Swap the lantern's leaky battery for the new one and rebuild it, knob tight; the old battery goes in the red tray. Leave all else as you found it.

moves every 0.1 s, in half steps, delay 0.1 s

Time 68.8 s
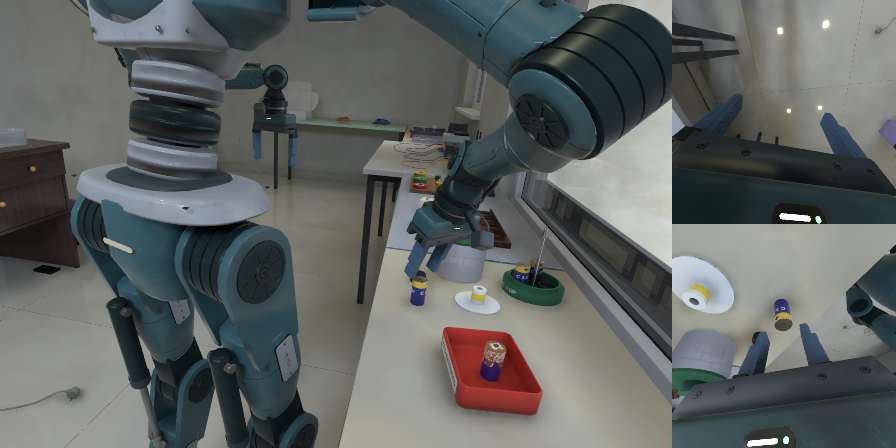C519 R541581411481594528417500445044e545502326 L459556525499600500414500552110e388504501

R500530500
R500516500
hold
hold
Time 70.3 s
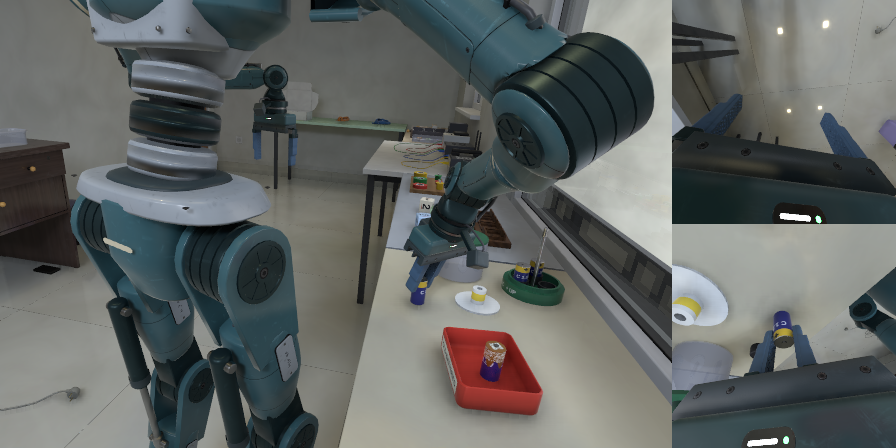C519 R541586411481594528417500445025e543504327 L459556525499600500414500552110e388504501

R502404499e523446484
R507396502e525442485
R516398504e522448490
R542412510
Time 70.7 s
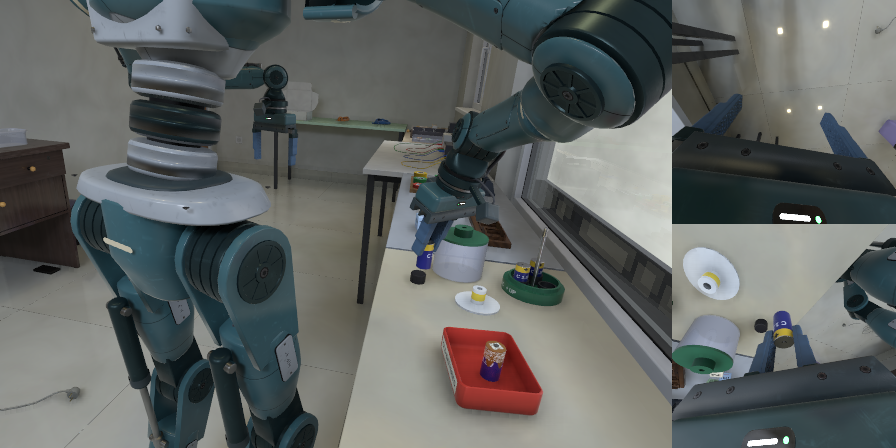C519 R542567411481594529417500445025e548493324 L459556525499600500414500552110e388504501

R570430513
R591458515
R602480518
R607494519
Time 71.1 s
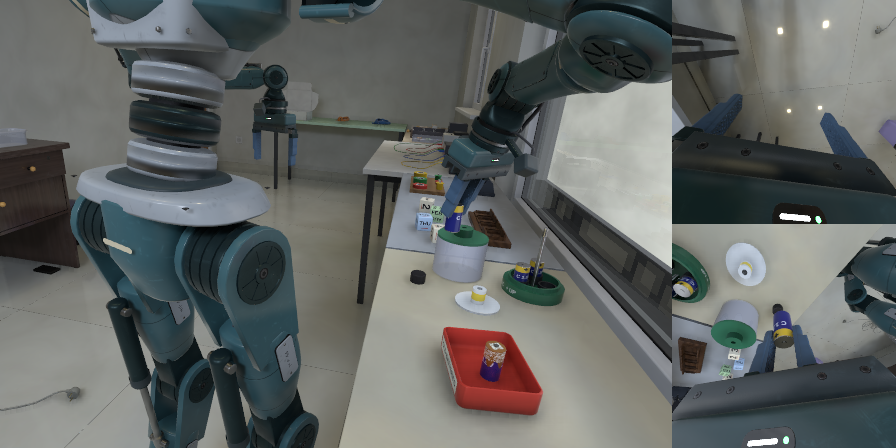C519 R558552414481594528417500445025e556485327 L459556525500600500414500552110e388504501

R604498518
R591500515
R576500513
R569500511
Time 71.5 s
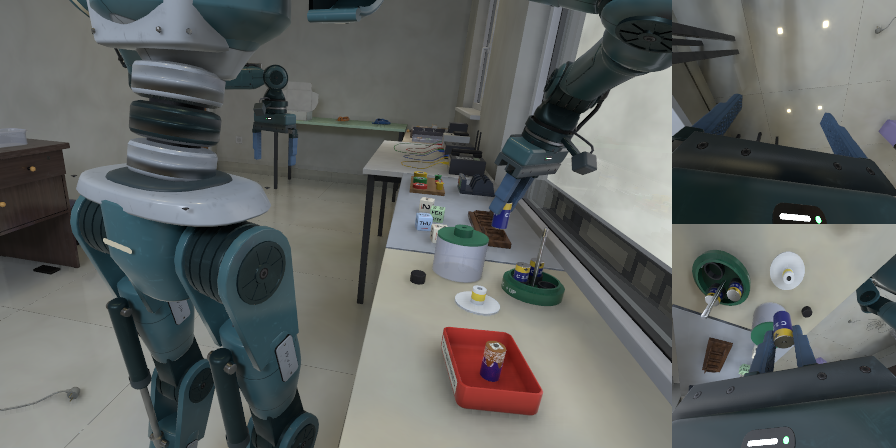C519 R576551417481594528417499445025e563480333 L459556525499600500414499552110e388504501

R571502510e516510529
R571506510e498562525
R566512514e494576531
R568530513
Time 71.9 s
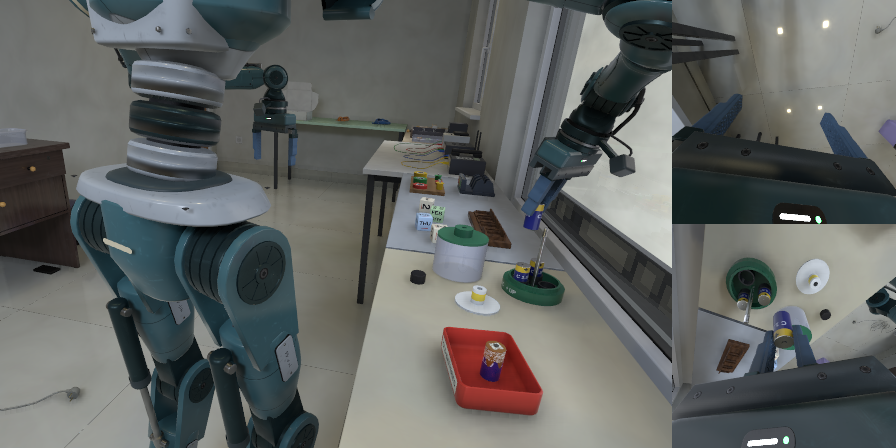C519 R591552420481594528417500445025e566483340 L459556525499600500414500552110e388504501

R570556513
R550582509
R526596505
R509586502
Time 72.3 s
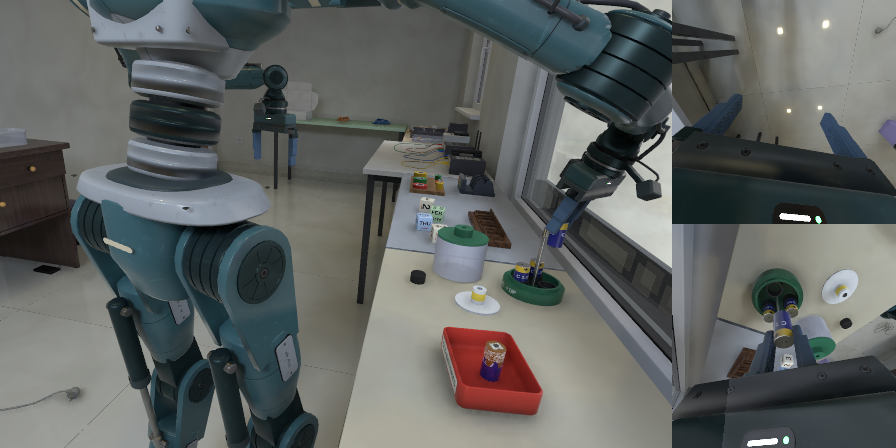C519 R605563422480594528417499444025e566497352 L459556525499600500414499552110e388504501

R502564499
R502536499
R502516499
hold
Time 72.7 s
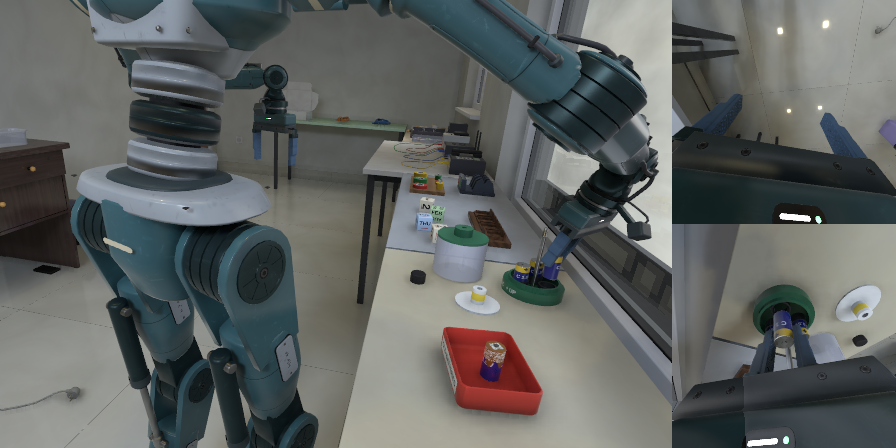C519 R606577422481594528417500445025e564505357 L459556525499600500414500552110e388504501

hold
R499510498
R499520496
R499526498
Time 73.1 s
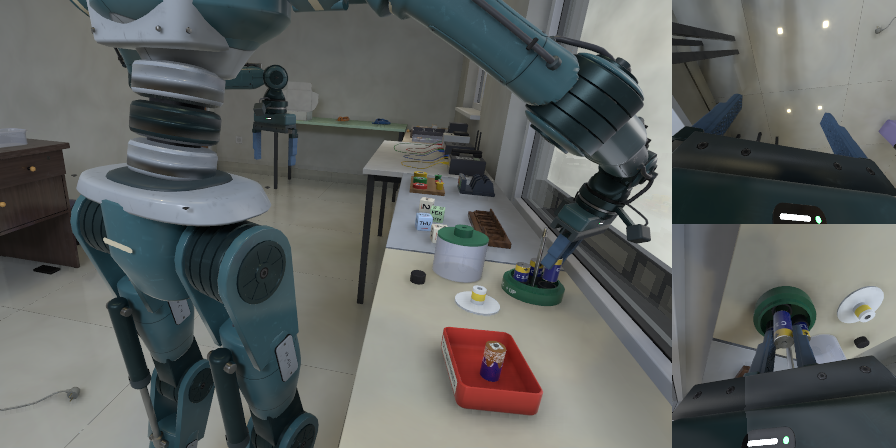C519 R606579422481594528417500445025e563505358 L459556525499600500414500552110e388504501

R500528500
R499530498
R499536498500502500500
R499542498
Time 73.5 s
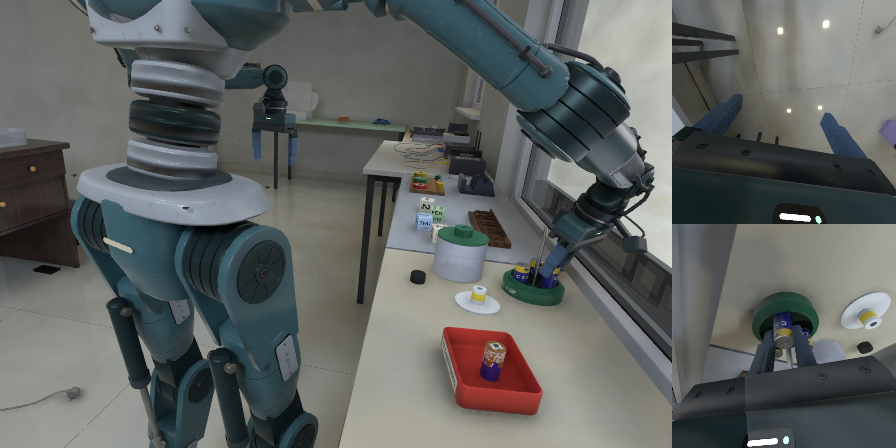C519 R606583422481594529417500445025e563507360 L459556525500600500414500552110e388504501

R499544498
R499536498
R499530496
hold
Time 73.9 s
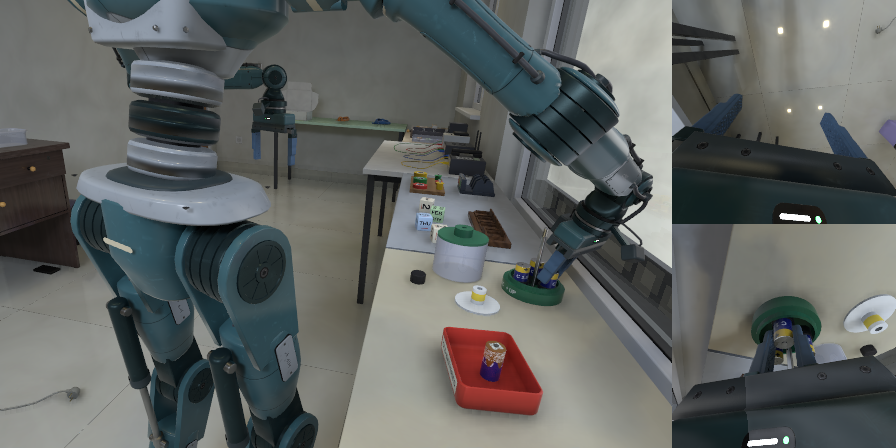C519 R606586423481594530416500445025e562509362 L459556525500600500414500552110e388504501

hold
R499522496
R499512496
R499504498
R499498498
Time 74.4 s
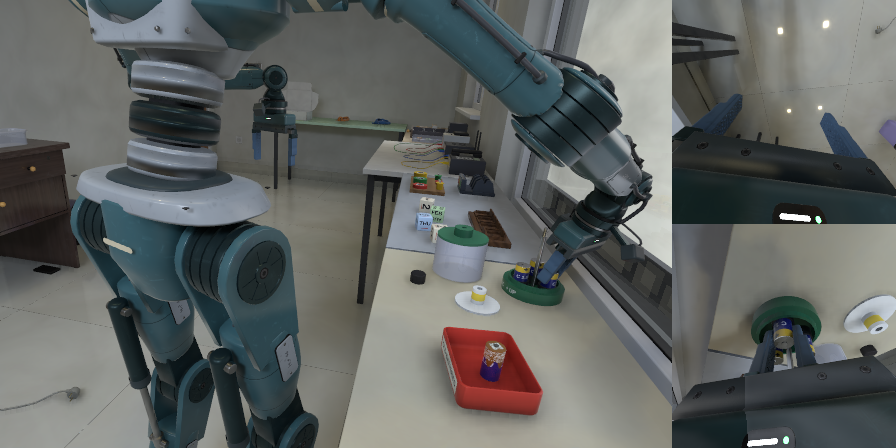C519 R606586423481594530416500445025e562509361 L459557525500600500414500552110e388504501

R499496498
hold
hold
R501496498498498501511
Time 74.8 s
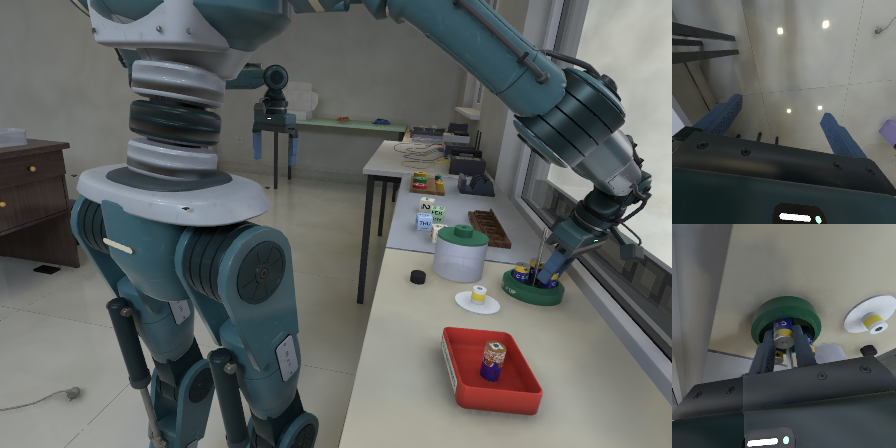C519 R606586422481594529416500446025e562508360 L459556525499600500414500552110e388504501

hold
hold
hold
hold
hold
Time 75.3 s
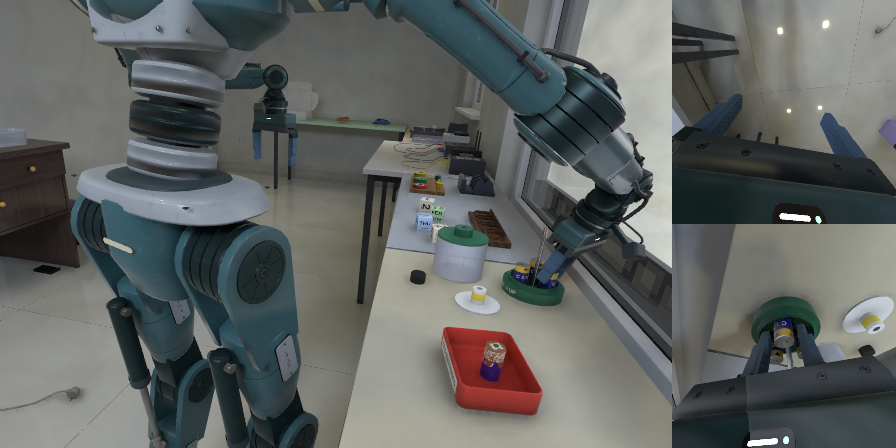C519 R606585422481594528417500445036e562508361 L459556525499600500414499552110e388504501

R500480500
R500456500
R500428500
R496412499500500500500
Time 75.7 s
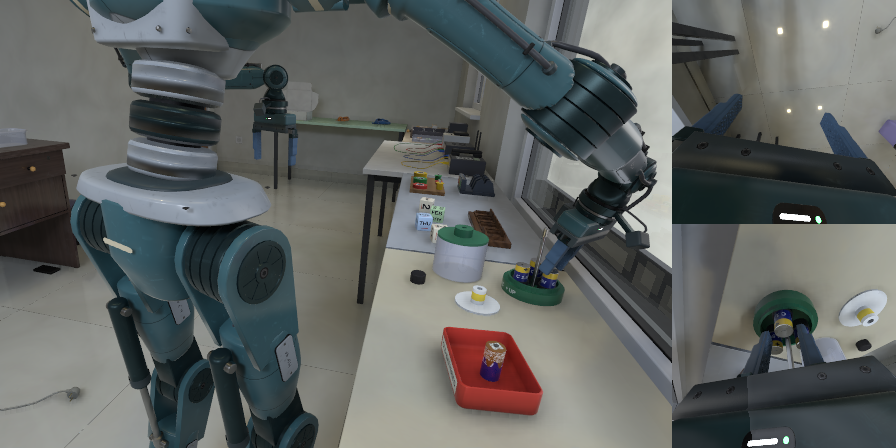C519 R606579422481594528417500445036e563506359 L459556525499600500414500552110e388504501

R487404497498502499500
R471410493493506496506
R447428487488510493500
R426450480483514490500
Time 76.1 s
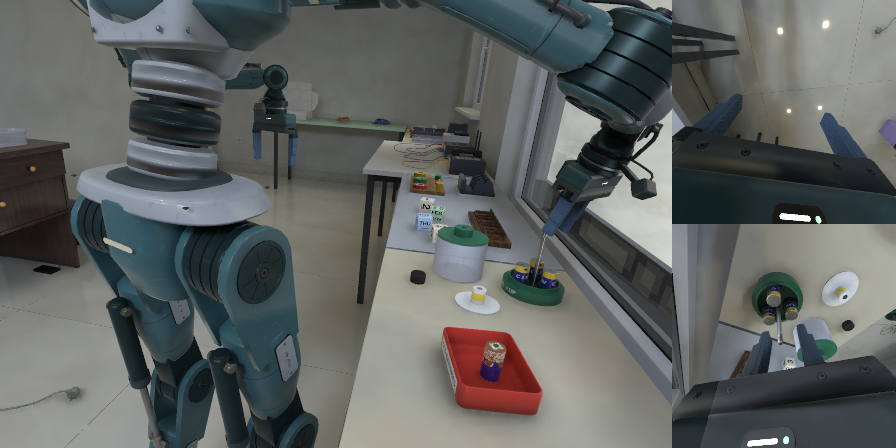C519 R602559421485595526415500448041e566496349 L459556525499600500414500552110e388504501

R411474478478516489500e508420459
R405496476477516490500
R406518475477516492500
R415536477479516491500
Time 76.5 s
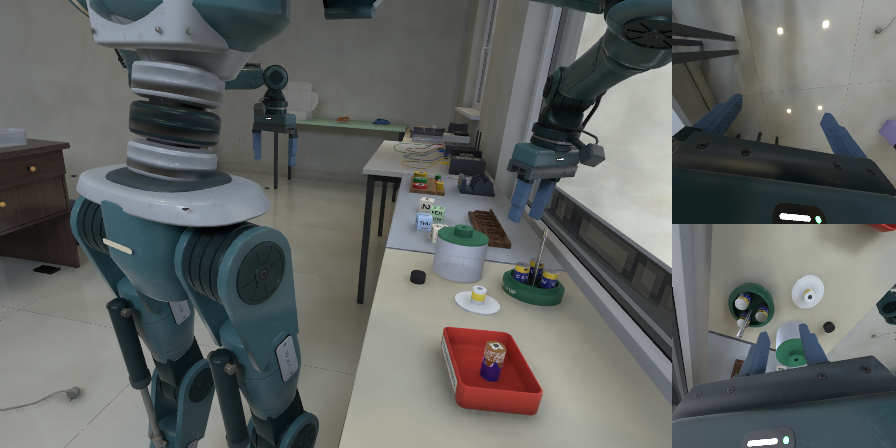C519 R583555416495599511409500458042e567480340 L459556525499600500414500552110e388504501

R435562482484512494500
R456584489489508497500
R478596494
R491594498
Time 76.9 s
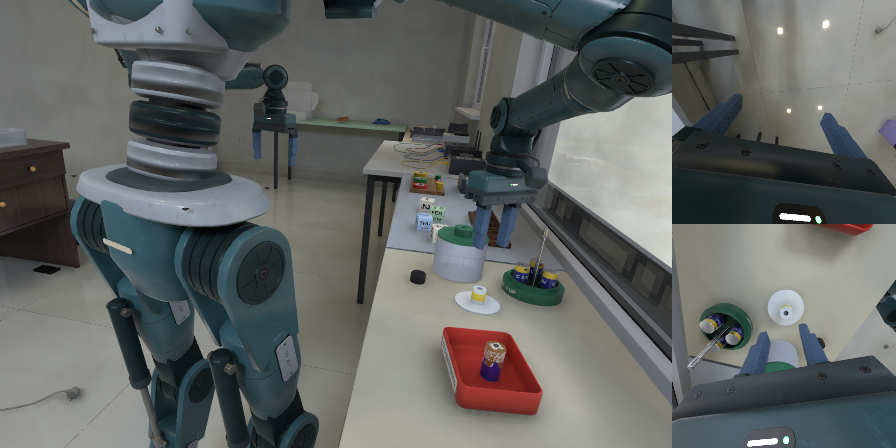C519 R570569412500600500406500465042e564489340 L459556525499600500414500552110e388504501

R498576499
R500554500
R500528500
hold
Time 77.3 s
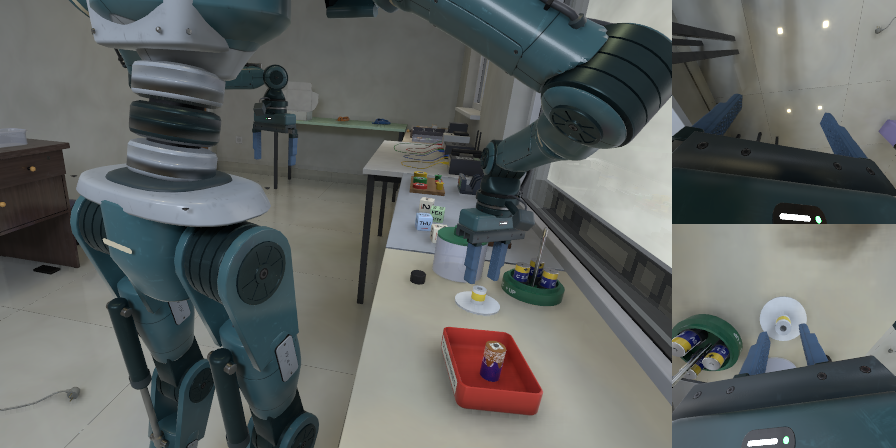C519 R570584412500600500406500465042e560501343 L459556525499600500414500552110e388504501

hold
hold
R502516499
R502532501
R501538502
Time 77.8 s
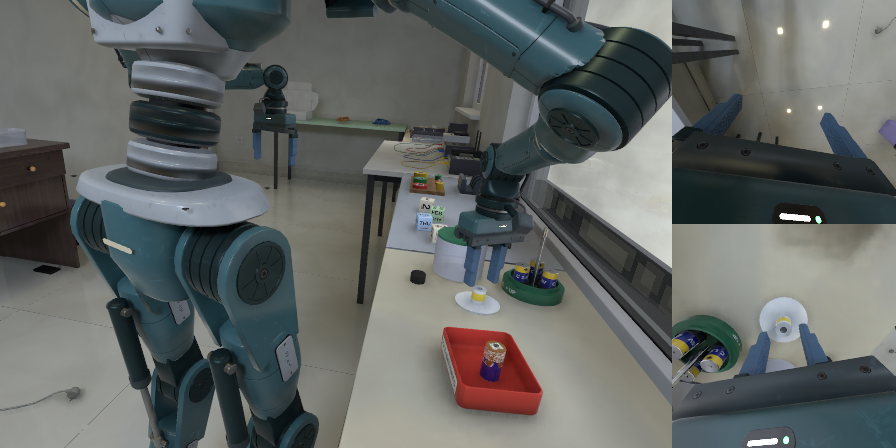C519 R570585412500600501406500465042e559502343 L459556525499600500414500552110e388504501

R500534500
R500520500
hold
R502500499
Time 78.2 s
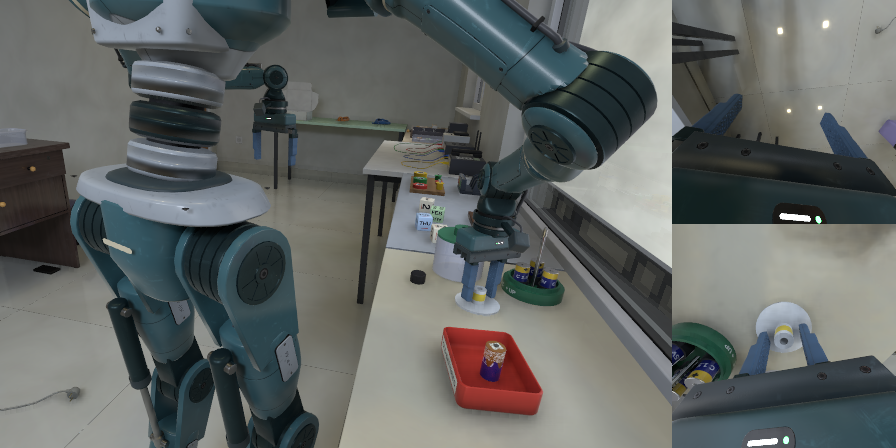C519 R570592412500600501406500465042e557506345 L459556525499600500414500552110e388504501

R500500500500500500477
hold
R500500500
hold
